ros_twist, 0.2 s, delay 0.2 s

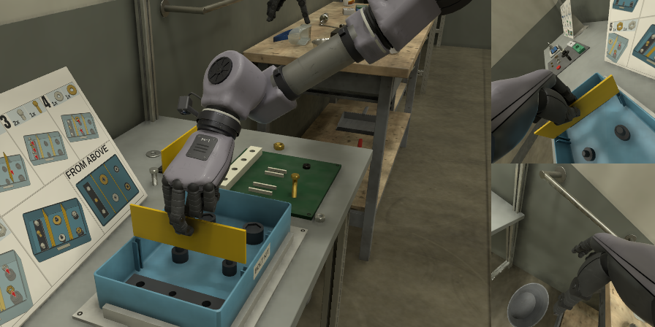R 391 -270 242, 0 0 -100, 100 0 0, 96, tips 15 -12 123, 26 105 124, 5 106 125, -16 106 122, -40 102 103. L 230 680 112, 2 9 -100, -8 -99 -9, 0, tips 15 -41 124, 21 -54 126, 5 -53 125, -12 -43 56, -28 -40 51. Base. Camera -91 1225 513, 35 -83 -44, -92 -38 0

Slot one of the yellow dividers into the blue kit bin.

right_twist: {linear: {x: 0.000, y: 0.000, z: 0.000}, angular: {x: 0.00, y: 0.00, z: 0.00}}
right_gripper: {position: 0.096}
right_thumb: {thumb_x: 0.000, thumb_y: 0.000, thumb_z: 0.000}
right_index: {index_x: 0.000, index_y: 0.000, index_z: 0.000}
right_middle: {middle_x: 0.000, middle_y: 0.000, middle_z: 0.000}
right_ring: {ring_x: 0.000, ring_y: 0.000, ring_z: 0.000}
right_little: {little_x: 0.000, little_y: 0.000, little_z: 0.000}
left_twist: {linear: {x: 0.001, y: -0.001, z: -0.051}, angular: {x: 0.00, y: 0.00, z: 0.00}}
left_gripper: {position: 0.000}
left_thumb: {thumb_x: 0.000, thumb_y: 0.000, thumb_z: 0.000}
left_index: {index_x: 0.000, index_y: 0.000, index_z: 0.000}
left_middle: {middle_x: 0.000, middle_y: 0.000, middle_z: 0.000}
left_ring: {ring_x: 0.000, ring_y: 0.000, ring_z: 0.000}
left_little: {little_x: 0.000, little_y: 0.000, little_z: 0.000}
cmd_vel: {linear: {x: 0.000, y: 0.000}, angular: {z: 0.00}}
